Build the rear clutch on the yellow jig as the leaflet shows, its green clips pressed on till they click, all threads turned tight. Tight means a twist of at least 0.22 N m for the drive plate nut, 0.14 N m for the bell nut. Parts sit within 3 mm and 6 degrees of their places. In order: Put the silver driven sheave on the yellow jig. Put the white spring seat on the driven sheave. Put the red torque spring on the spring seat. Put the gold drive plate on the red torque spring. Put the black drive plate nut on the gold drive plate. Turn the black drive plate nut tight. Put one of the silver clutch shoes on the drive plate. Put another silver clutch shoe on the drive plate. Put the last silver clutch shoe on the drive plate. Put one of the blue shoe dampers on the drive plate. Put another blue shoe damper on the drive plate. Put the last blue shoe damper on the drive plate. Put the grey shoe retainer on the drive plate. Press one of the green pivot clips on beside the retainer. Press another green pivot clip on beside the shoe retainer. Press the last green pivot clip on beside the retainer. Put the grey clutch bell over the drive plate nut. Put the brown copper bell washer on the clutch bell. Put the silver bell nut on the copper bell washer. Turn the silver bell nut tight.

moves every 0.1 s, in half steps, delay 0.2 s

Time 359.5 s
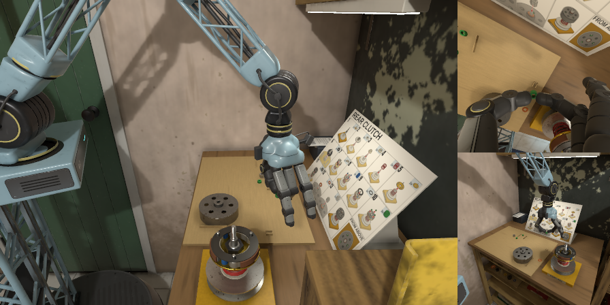C527 R527609399502600498542497409007t500484658i530601673m500514660r470601673e442460422

R444454408498472500500
R444458408498470502500
R444462408500470502500
R444470406500472500500
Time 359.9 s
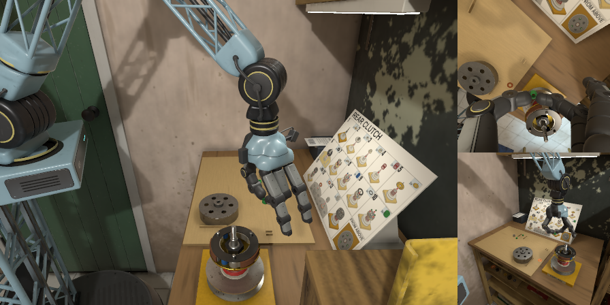C527 R516600380503600497559496420007t500484658i530601673m500514660r470601673e432453412

R443480404500472500500
R449502411498476502500
R458526423498484502500
R470544447e509514459
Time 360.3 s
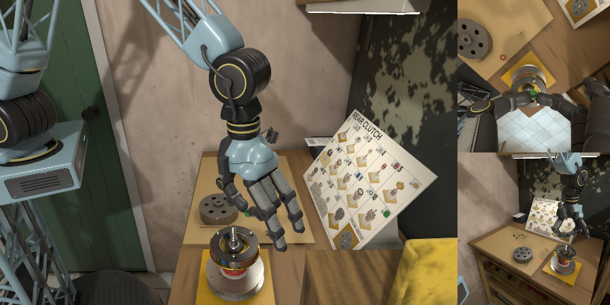C527 R505595361503600499575497434007t500484658i530601673m500514660r470601673e424450402

R483550469500498500500
R493542485
R498530498
R500516502
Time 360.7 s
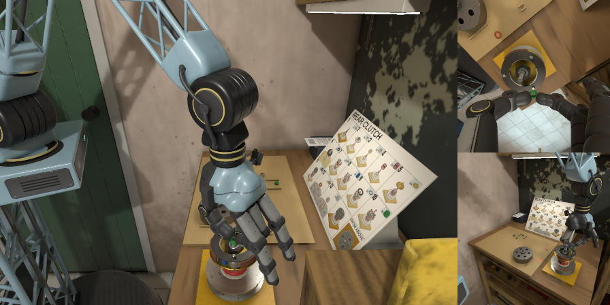C527 R499603351502600499578498438007t500484658i530601673m500514660r470601673e427453395

hold
hold
hold
hold
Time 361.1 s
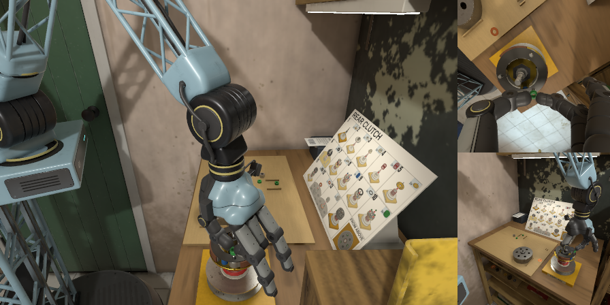C527 R499606351502600499578497437007t500484658i530601673m500514660r470601673e428454395

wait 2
R500500500
R498502498
R498506498
R500508500
R500510500
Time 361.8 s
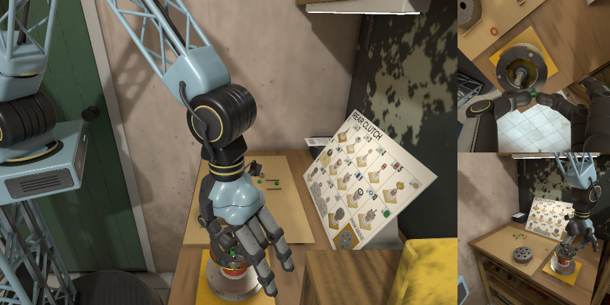C527 R499607351502600499578497437007t500484658i530601673m500514660r470601673e428454394

R500510500
R500510500
R500510500
R500510500
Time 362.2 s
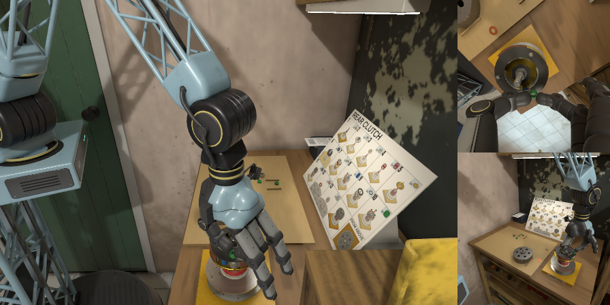C527 R499609351502600499578497437007t500484658i530601673m500514660r470601673e429455394

R500508500
R500500500
hold
hold
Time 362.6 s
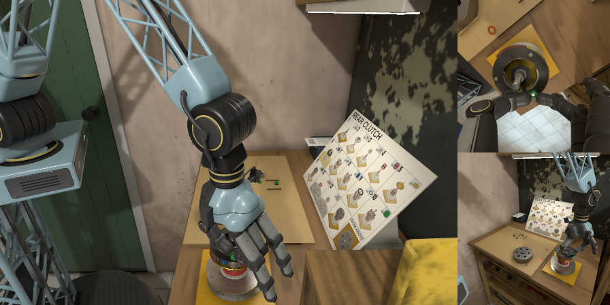C527 R499610351502600498578497437007t500484658i530601673m500514660r470601673e430455394

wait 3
R500504500
R500508500t500506497i500502499m500490494r500502499
R500512500t500511494m500482489
R500516500t500514492i500499500m500478486r500499501
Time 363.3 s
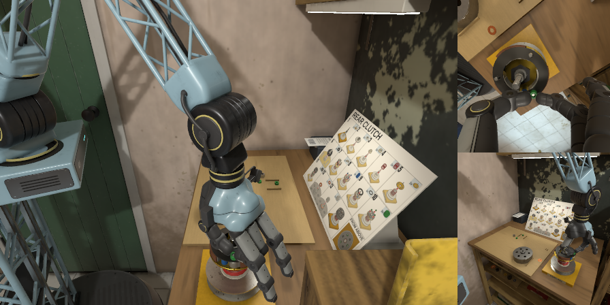C527 R499610351502600498578497437007t500484658i530601673m500514660r470601673e430456394

Ri500496502r500496502
Ri500495503r500495503
Ri500496502r500496502
Ri500497502r500496501
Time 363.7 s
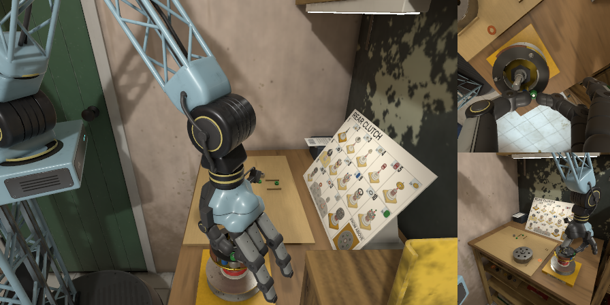C527 R499610351503600498578497437007t500484657i530599674m500514659r470600674e430456393

hold
hold
R500506500
R500500500
R500496500
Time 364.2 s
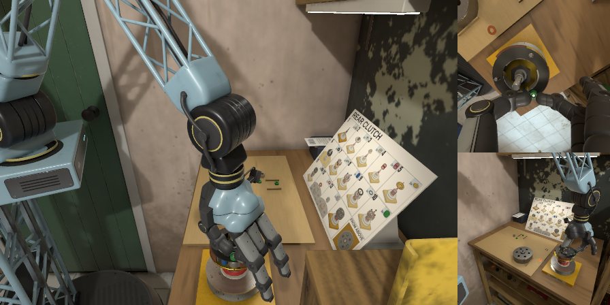C527 R499610351502600499578497437007t500484658i530596676m500514659r470595676e430456394

R500492500
hold
hold
Rt500516491i500499500m500476484r500500501
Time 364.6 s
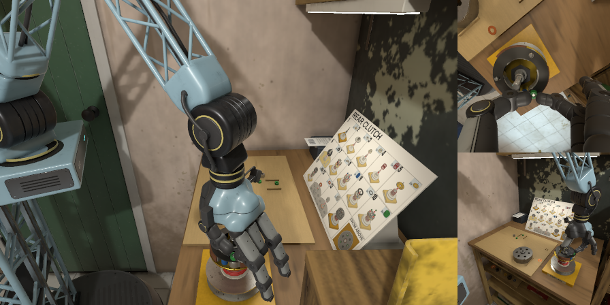C527 R499610351502600499578497437006t500484659i530596676m500513661r470595676e430456394

hold
hold
hold
R500500500
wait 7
Rt500515490
R500498500t500507496m500488493
R500496500t500499500m500499500
Rm500501500
Rt500499500
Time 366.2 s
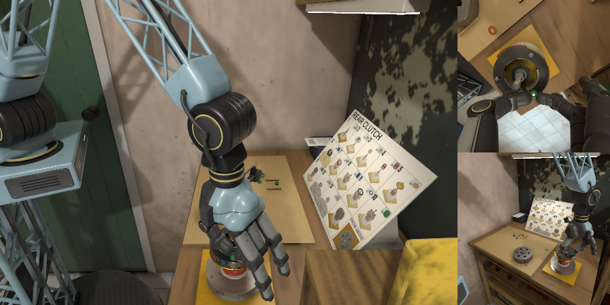C527 R499609351502600499578497437006t500485659i530595676m500513661r470595676e430455394

R500498500t500498500m500502500
Rt500496499i500512494m500504499r500512493
Rt500496499i500517491r500517491
Ri500517490r500523486
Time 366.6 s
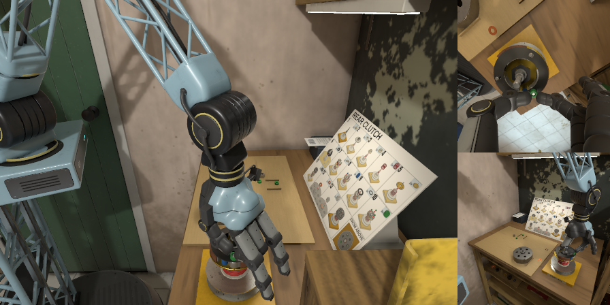C527 R499609351502600499578497437008t500483659i530595676m500515661r470595676e429455394

Ri500516489r500516489
R500492500i500514490r500510492
R500480500i500510492r500506494
R498460509500498500500r500504496
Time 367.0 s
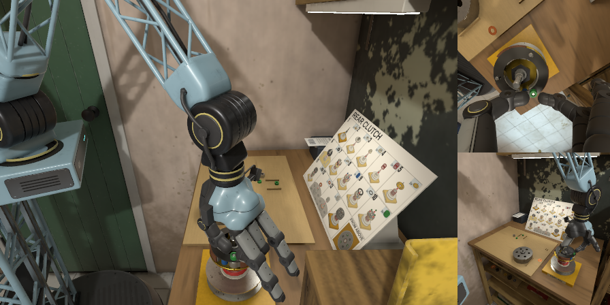C527 R499609351502600499578497437014t500480658i530617664m500518660r470619662e429455394

R495440522500496500500r500503497
R492436547500494500500t500497500i500501499m500503500
R495452577500494500500i500501499
R502478600500492500500
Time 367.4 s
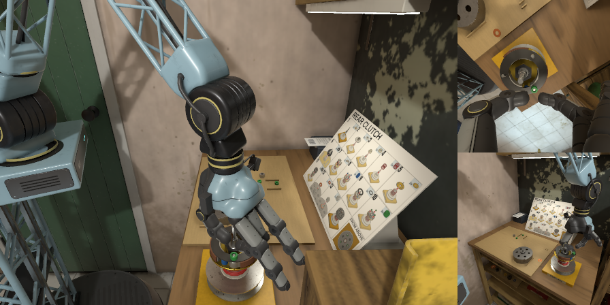C527 R498598355503600498579497439016t500479658i530624658m500518660r470624657e423450399

R513498612500492502500
R520512614500492502500
R526520613500492500500
R527526611500492500500
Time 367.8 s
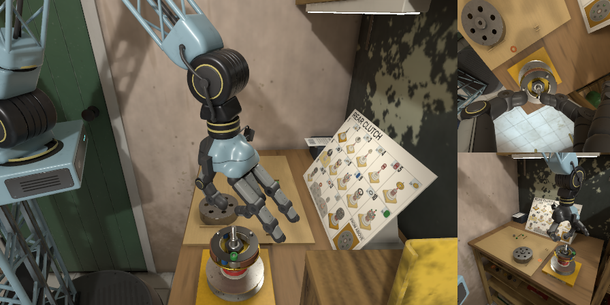C527 R500596377502600498582497443020t500477658i530625657m500521661r470624657e420447408

R529530608502492500500
R531532608502492500500
R532534607502492500500
R532534607500492500500
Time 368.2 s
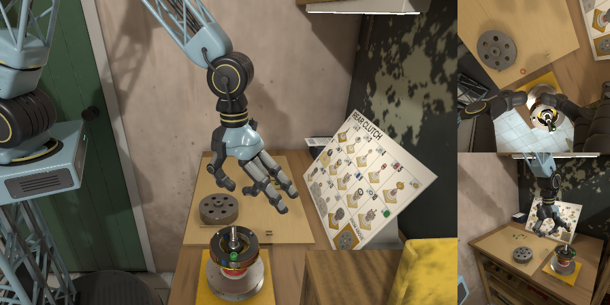C527 R505601396503600498585497448020t500477658i530625657m500521661r470624657e425449416

R531538608500492500500
R532538606500492500500
R532538606502492500500
R532540606502492500500
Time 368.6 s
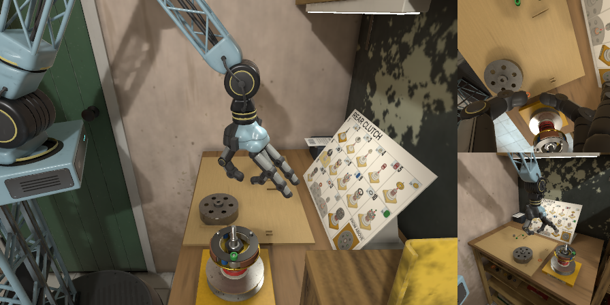C527 R511609418502600498588497452020t500477658i530625657m500521661r470624657e433454425

R532540606502492498500
R530540604500492498500
R528542598500494500500
R526546588502494500500
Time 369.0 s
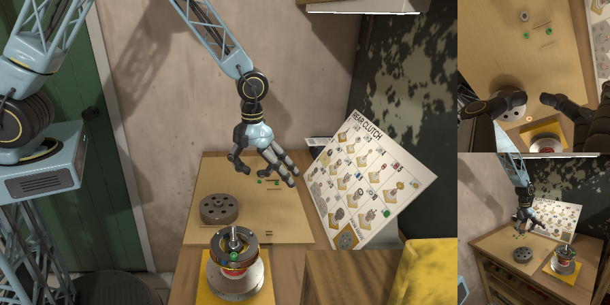C527 R518617439503600499590497457020t500477658i530625657m500521661r470624657e441461436

R524552579502494500500
R518552562502494498500
R514552542500496498500e533536519
R507542523e526528508
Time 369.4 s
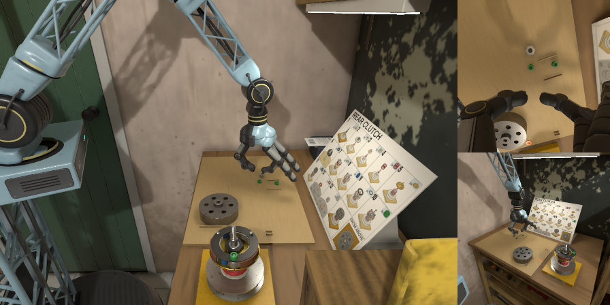C527 R523627457502600499592498461020t500477658i530625657m500521661r470624657e449469445

R504530507e517518502
R500516502502498500500e506510501
Re502504500
hold
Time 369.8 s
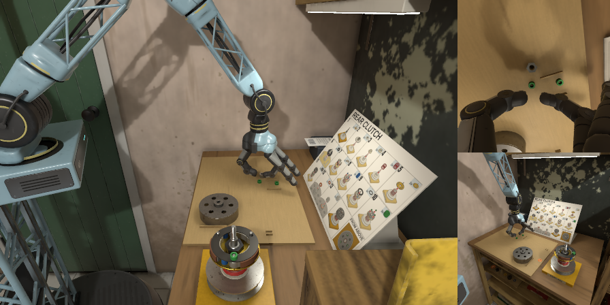C527 R525635461503600498593497463020t500477658i530625657m500521661r470624657e453474446

hold
hold
R500500500
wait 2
R500512508
R501524514
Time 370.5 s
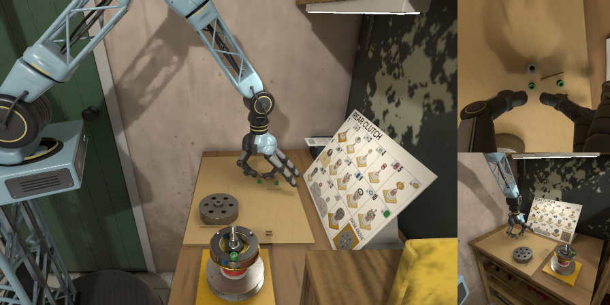C527 R525635461503600499593497463020t500477658i530625657m500521661r470624657e453474446

R501530512
R499524504
R498512498
hold
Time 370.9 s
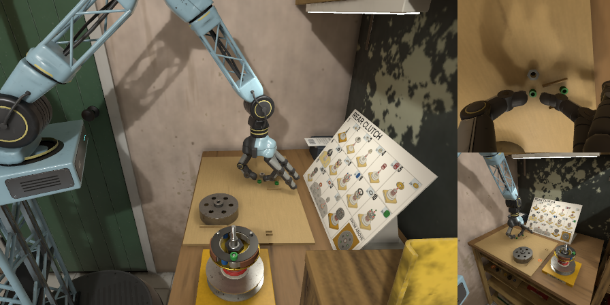C527 R525640463503600499593497463020t500477658i530625657m500521661r470624657e455477448

R500502500
Rt500503500m500498500
Rt500507500m500494500
Rt500506500
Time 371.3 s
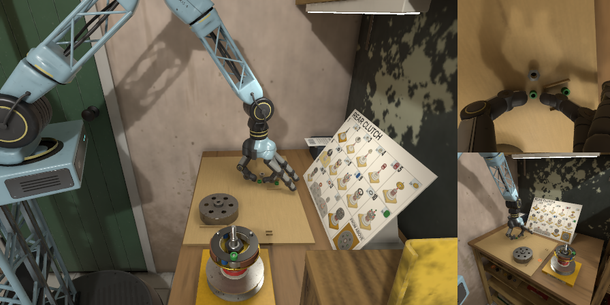C527 R525640463503600499593497463020t500477658i530625657m500520661r470624657e455478448

Rm500494500
Rt500503500
Rt500500499i500498502m500497498r500499501
Rt500501498i500493506m500496497r500495505
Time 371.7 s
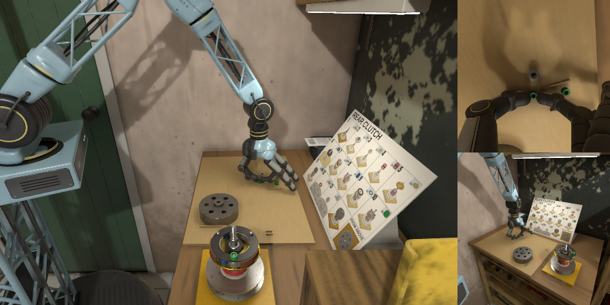C527 R525640463503600499593497463009t500483659i530625657m500515661r470624657e455477448

Rt500502498i500493506m500495497r500493506
Ri500492506m500496499r500492506
Ri500492506r500493505
Ri500492506r500492506
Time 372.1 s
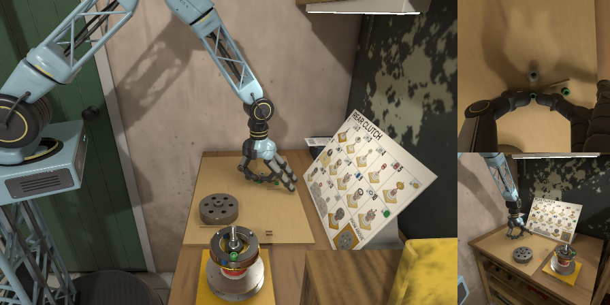C527 R525640463503600499593497463007t500483658i530617663m500513660r470617663e455477448

Ri500492505r500492505
R500494500m500496498r500493505
R500480500t500503499i500495503r500494503
R498462492500492500500i500494503m500495498r500494503
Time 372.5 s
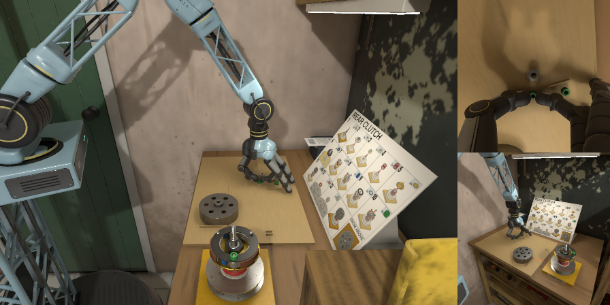C527 R525640463503600499593497463007t500483658i530607670m500513660r470608669e455477448

R496444480500478498500i500494503
R492434457500464500500r500496502
R489432433500456500500
R486436413500452500500
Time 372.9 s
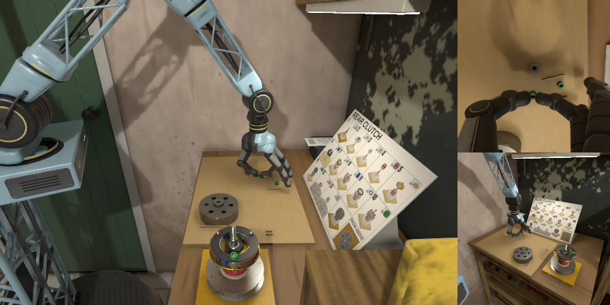C527 R524630459503600499597496476007t500483658i530601673m500513660r470602672e450470443

R485442405498450500500
R484448401498450500500
R484452401500450500500
R483452399500450500500
